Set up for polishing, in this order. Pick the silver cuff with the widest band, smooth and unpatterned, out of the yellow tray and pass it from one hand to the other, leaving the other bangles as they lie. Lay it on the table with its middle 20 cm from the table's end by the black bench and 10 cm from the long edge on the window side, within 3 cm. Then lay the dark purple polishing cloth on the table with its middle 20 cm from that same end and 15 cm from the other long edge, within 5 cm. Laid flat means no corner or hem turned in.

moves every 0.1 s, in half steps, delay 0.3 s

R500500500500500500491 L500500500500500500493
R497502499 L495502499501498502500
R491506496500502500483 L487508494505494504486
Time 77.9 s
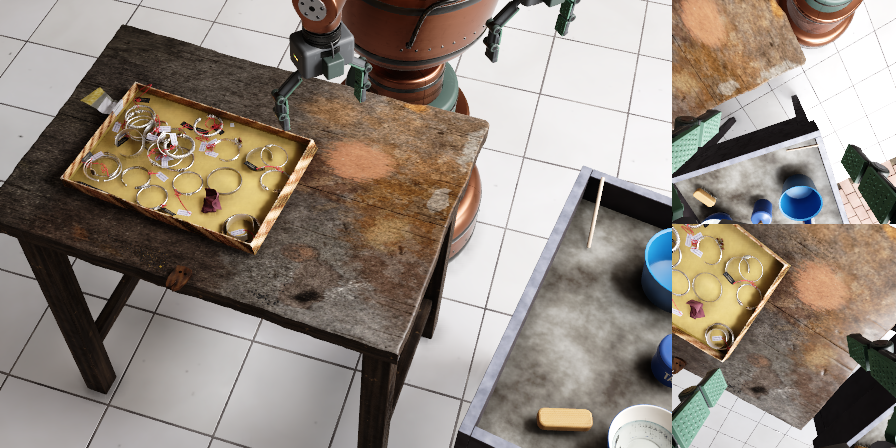C554 R491807535500600500588500547138e420755588 L582790561500600500588500547138e647738622

R478516490 L472520484509488511500
R465528484500506500487 L453532472514482515491
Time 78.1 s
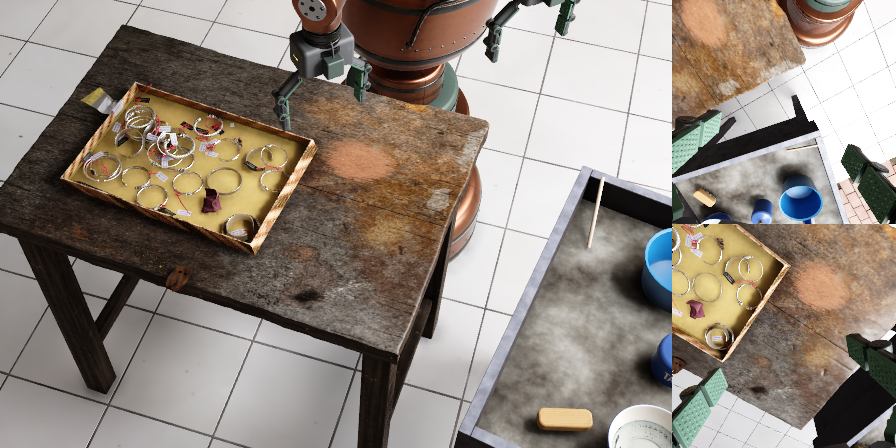C554 R491807535500600500588500547134e420755588 L582790561500600500588500547135e647738622

R453538477500506500500 L435544462518476522500
R446544472500508500485 L424552455522472524488
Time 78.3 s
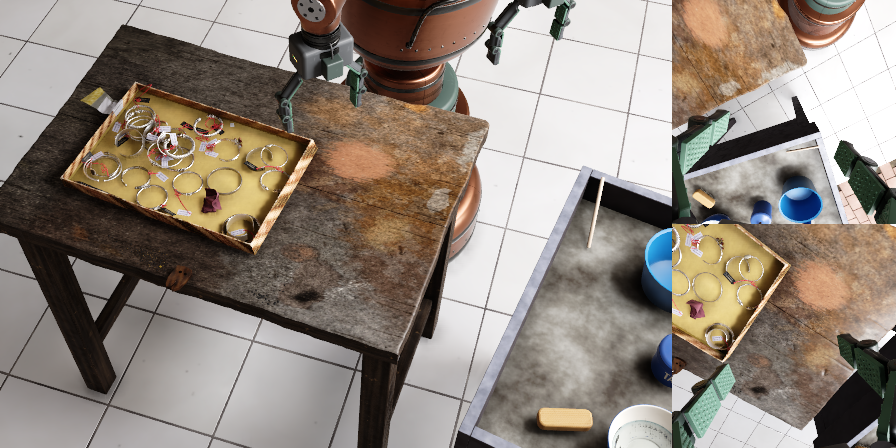C554 R490808535500600500588500547120e420755588 L581791561499600501588500548123e647739621

R440546471501508502500 L417556452524468528500
R437548470501508502487 L416558450524466528489
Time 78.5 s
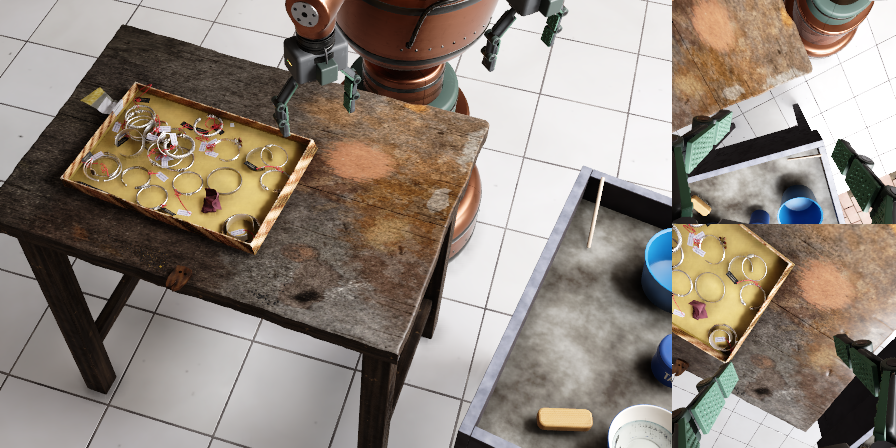C554 R488810533500600500589500546113e420752590 L578793559495600505585502552116e645740619

R437548470501508502500 L416556450525466529500
R437550470500510500485 L416556450525466529489e442560458
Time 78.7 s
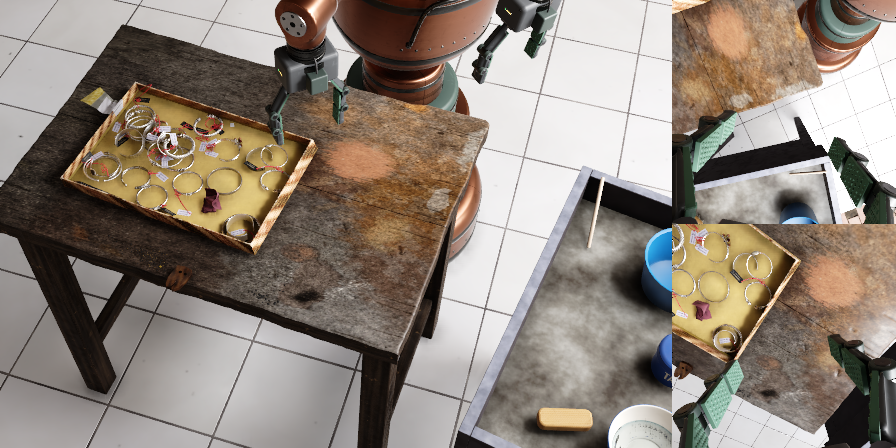C554 R484813531500600501590500544102e420747593 L572797555488599510581504559109e641744615

R437548470500510500500 L414556451525466529500
R437550470501510502485 L413556450524466528488
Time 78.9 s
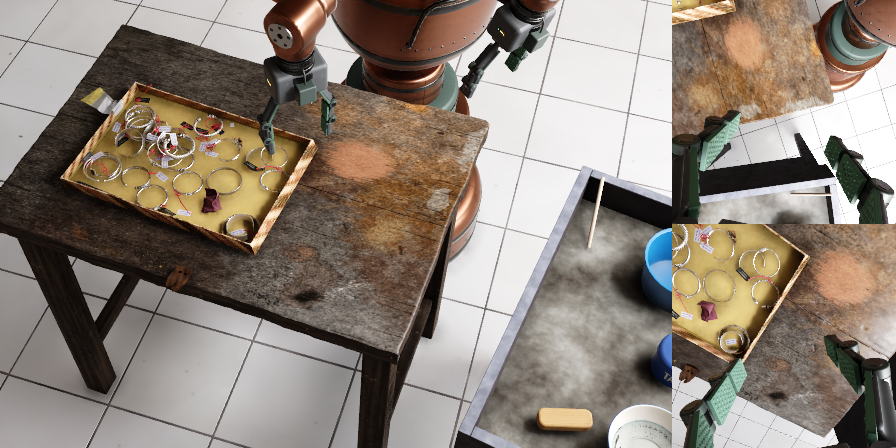C554 R479817529500600501591500542095e420745595 L565802551479597515575505566101e636748611

R437550470501508502500 L413558450524466528500
R437550470501508502485 L415558449522466529489
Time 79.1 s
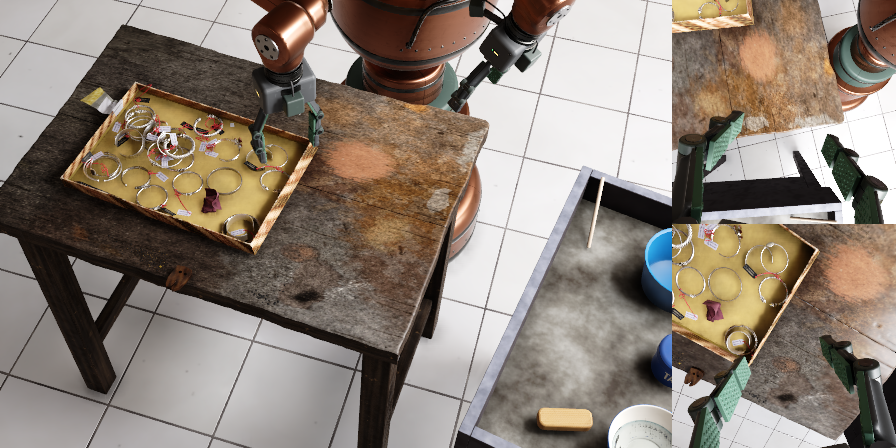C554 R475820527500600502591500540089e421744596 L560805548473594519570506571098e632753607

R437550470501508502500 L416556450523466530500
R439548469500508500491 L416556450523466530494
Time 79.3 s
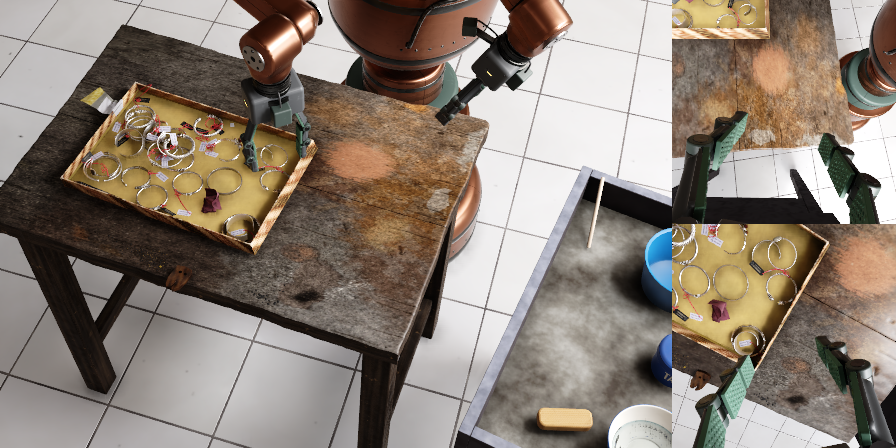C554 R469825524500600502593500537076e421743596 L552811544462590523561505579087e627758604

R440548471501508502500 L419554451524468528500
R443546471501508502500 L419552451523468526500
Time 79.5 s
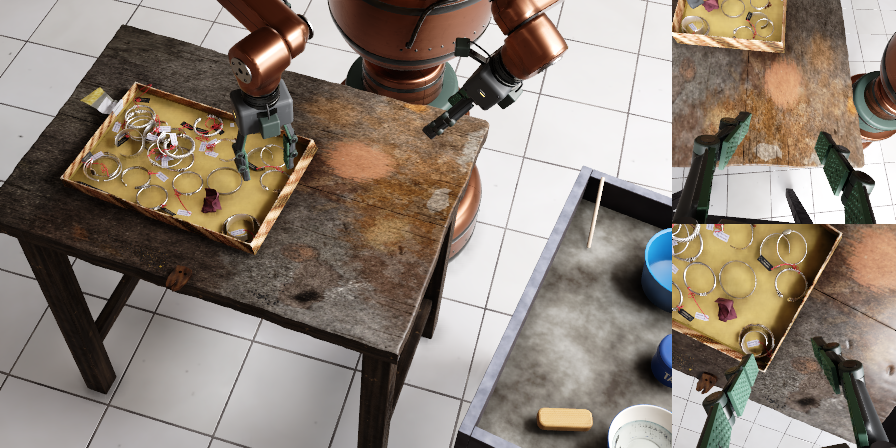C554 R464829522499600503594500535066e421744596 L545815540453585525553504584079e621763602

R449540477501508502500 L430546458518472522500
R461530482 L445534468513478518500
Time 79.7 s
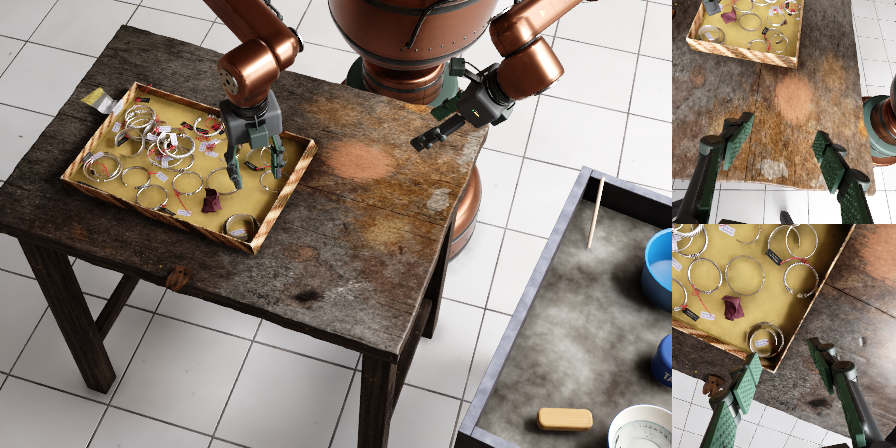C554 R460832519500600503594499533061e420745595 L539819536444579526545503589076e616769600

R475518489498504501500 L467522480509486511500
hold
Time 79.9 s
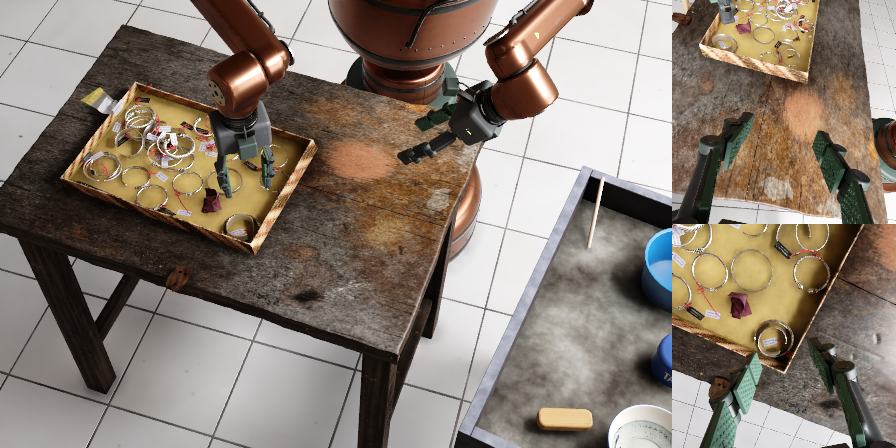C554 R455836517499600504595500531061e420747594 L533823532437573526538499593076e609774598

hold
hold
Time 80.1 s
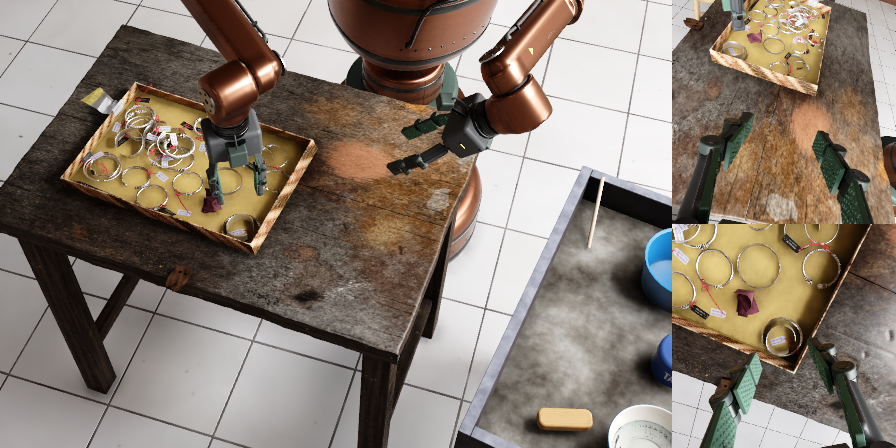C554 R452839515499600504595499530061e420748593 L528826529432569525532498595076e603778598

hold
hold
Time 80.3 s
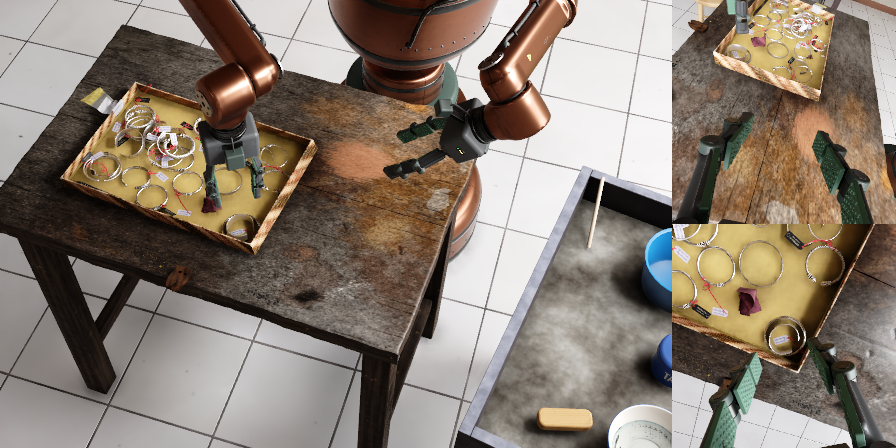C554 R451839515499600504596500529061e420749593 L527827529431568525531497595076e599779598

hold
hold
hold
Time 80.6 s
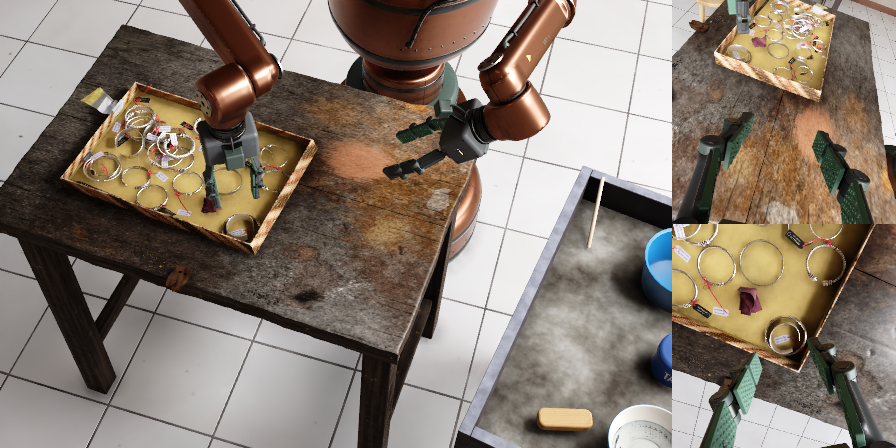C554 R451839515499600503596500529061e420749593 L527827529431568525530497595076e598779598

R502498503 L501498502
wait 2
R501498502
hold
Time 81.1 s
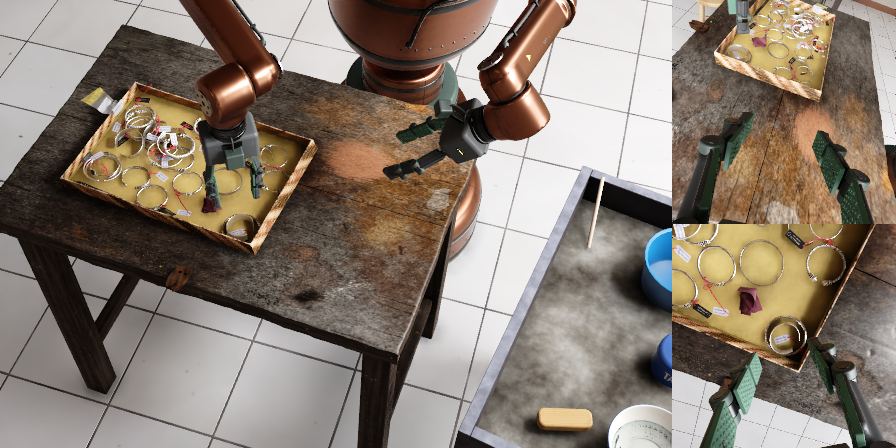C554 R451839515499600503596500529061e420748593 L527827529431568525531497595076e599779598

hold
R501510502
R501524502500502500500
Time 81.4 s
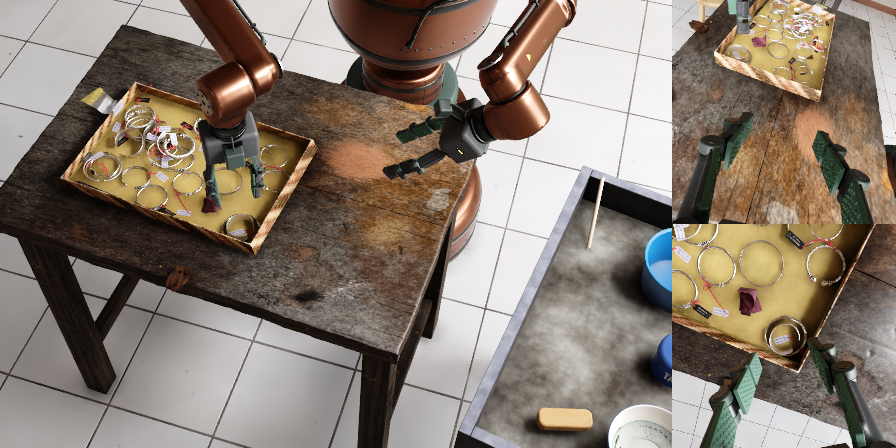C554 R451839515499600503596500529061e420748593 L527827529431568525530497595076e599779598

R499548503
R499568503502504499500
R499580503
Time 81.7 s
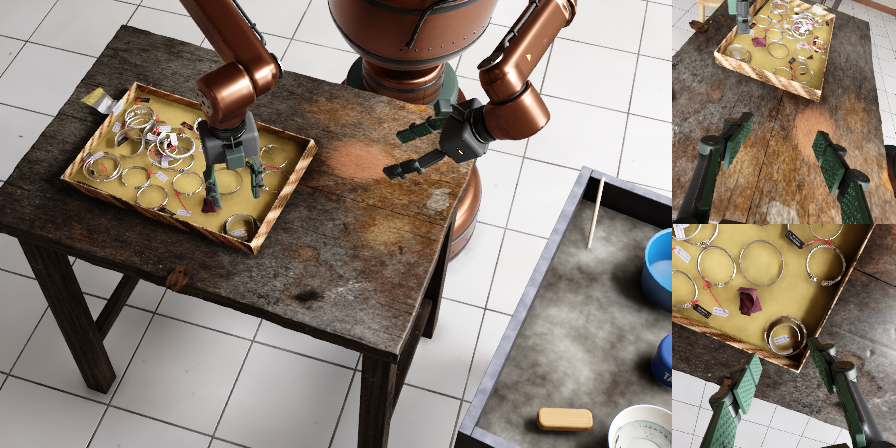C554 R451840515499600503596500529061e420748593 L527827529431568525531497595076e599779598

R499582503
R501572502500502500500
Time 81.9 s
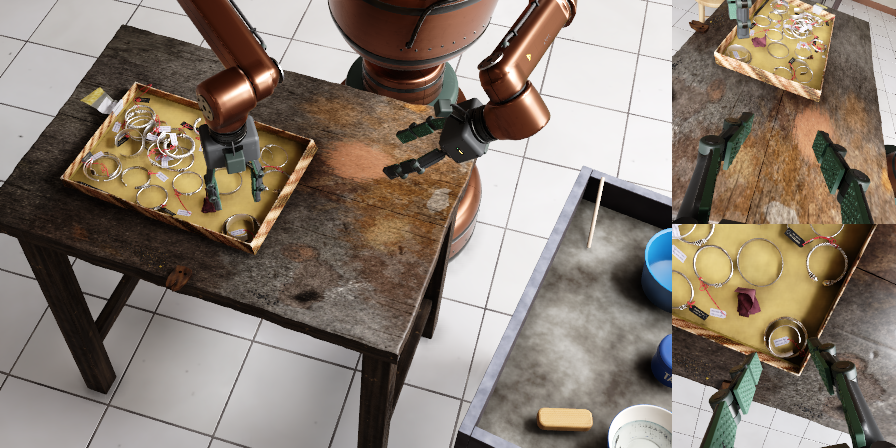C554 R451843515499600503596500528061e420749592 L527827529431568525530497595076e599779598

R501560502
R501544502
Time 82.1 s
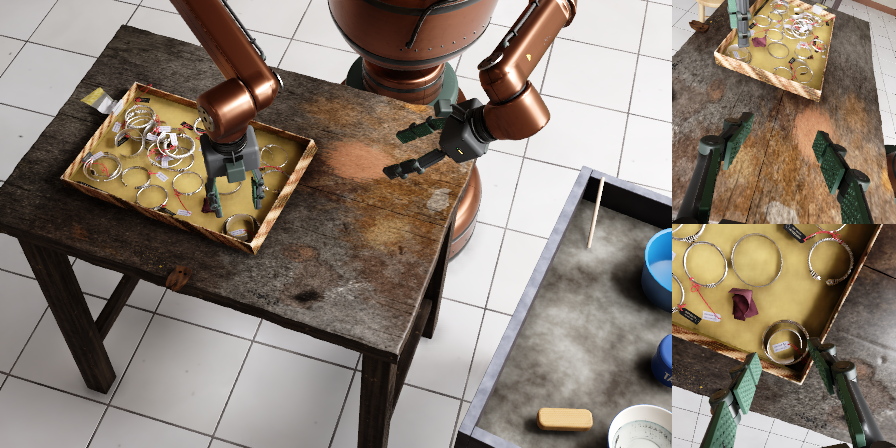C554 R451850515499600504596500527061e419752591 L527827529431568525530497595076e599779598

R501530502498500501500
hold
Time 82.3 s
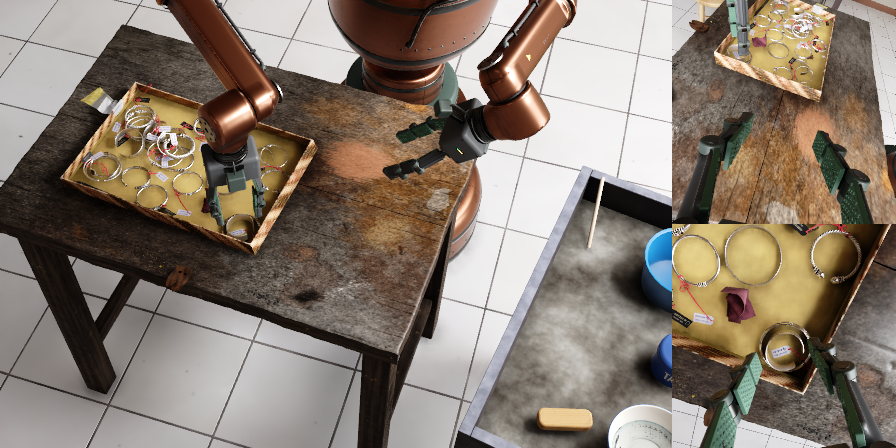C554 R451856515499600504596499527061e419755589 L527827529431568525530497595076e599779598

hold
hold
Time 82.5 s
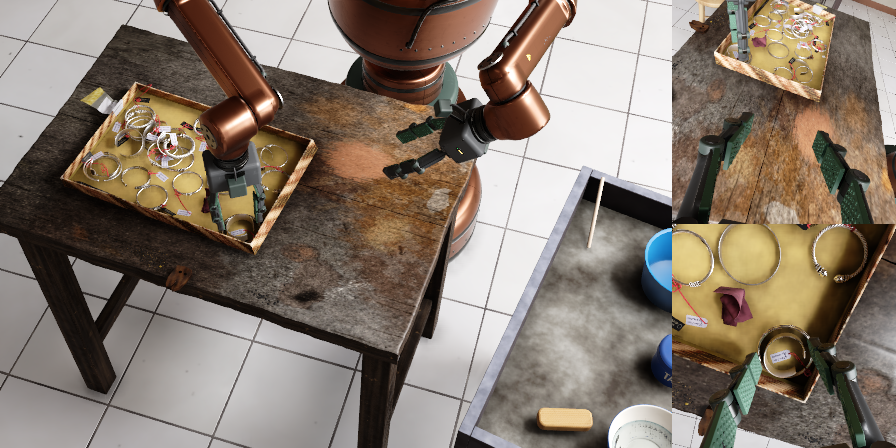C554 R451859515499600504596499527061e418758588 L527827529431568525530497595076e599779598

R501500502500500500487
L501500502
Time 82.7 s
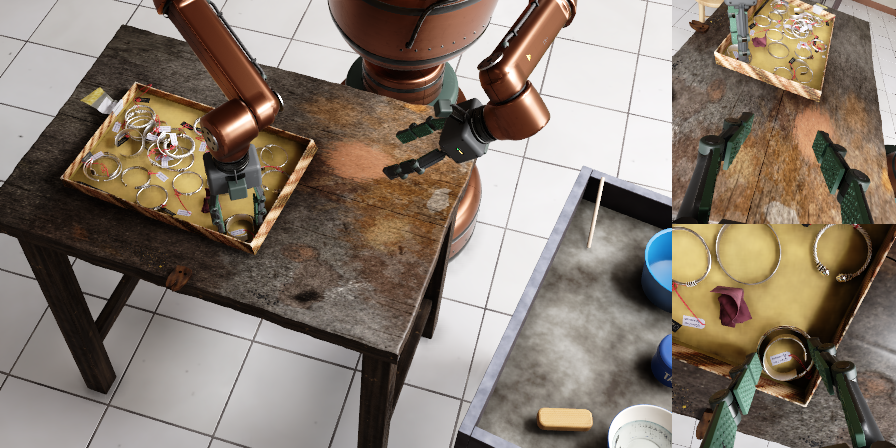C554 R451860515499600504596500527061e418759588 L527827529431568525530497595076e599779598

hold
hold
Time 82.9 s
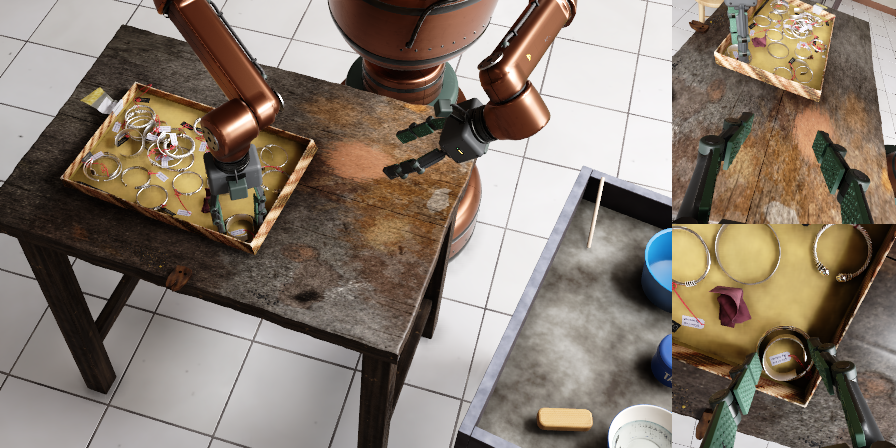C554 R451861515499600504596500527061e418759588 L527827529431568525530497595076e599779598

hold
R500498500500500500494
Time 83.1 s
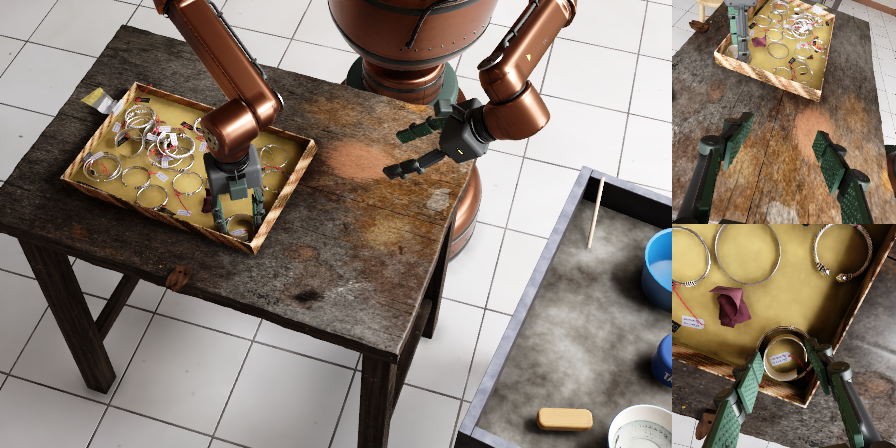C554 R451861515499600504596500527054e418759588 L527827529431568525531497595076e599779598

hold
R500490500
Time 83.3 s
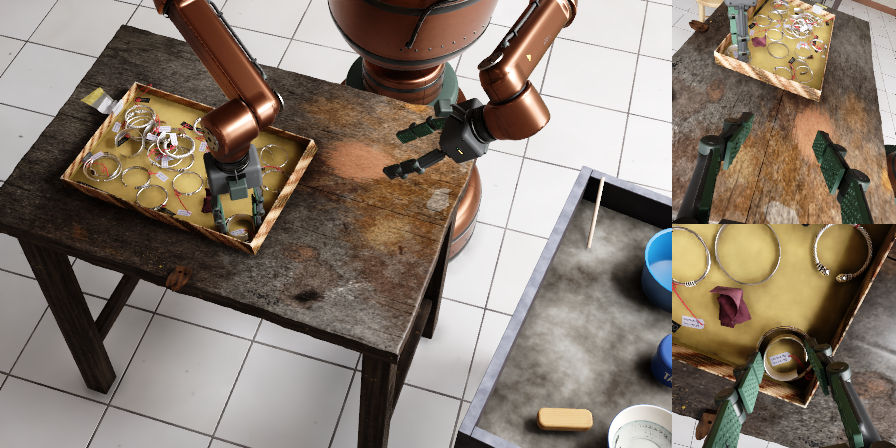C554 R451861515499600504596500527053e418759588 L527827529431568525530497595076e599779598

R500476500
R500450500
R501430502
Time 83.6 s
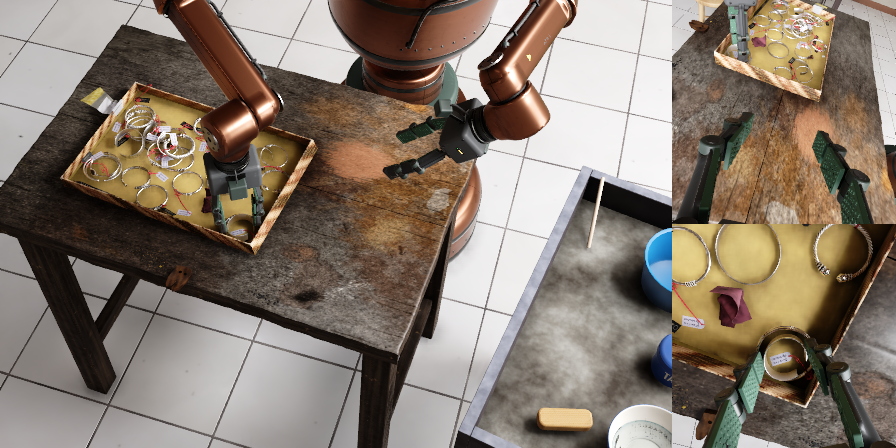C554 R451861515499600504596500527053e418759588 L527827529431568525530497595076e599779598

R501422502
R501430502
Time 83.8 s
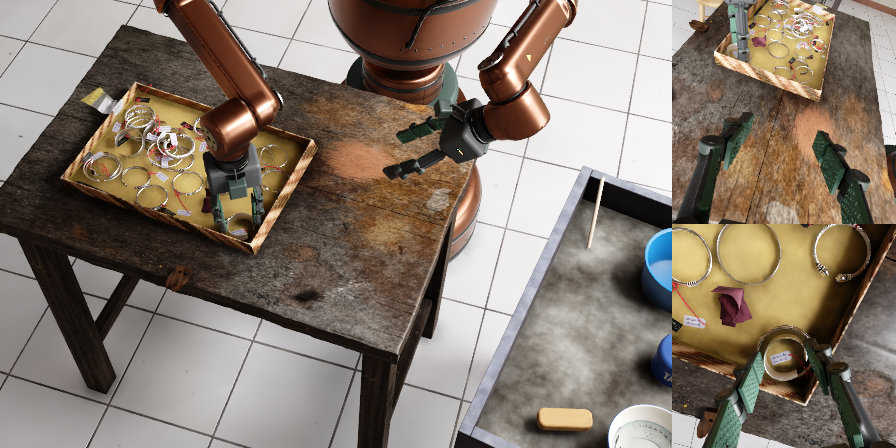C554 R451859515499600504596500527053e418758588 L527827529431568525530497595076e599779598

R501452502
R500472500
